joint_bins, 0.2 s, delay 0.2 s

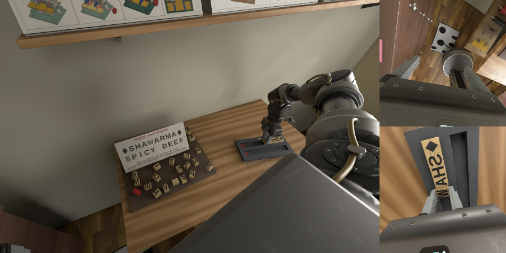R joints 68 72 -114 59 -54 17 18, 329 -707 42, -11 5 -99, -90 42 11, 29. L joints -59 141 26 128 -42 -5 163, 400 345 203, 0 0 -100, 0 -100 0, 110. Torso joints 848. Base. Head -35 47. Camera 117 -45 744, 56 -39 -73, -57 -82 0

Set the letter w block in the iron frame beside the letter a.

127 129 128 129 130 126 129 48 128 127 128 128 128 128 127 255 128 128 128 128 128 128
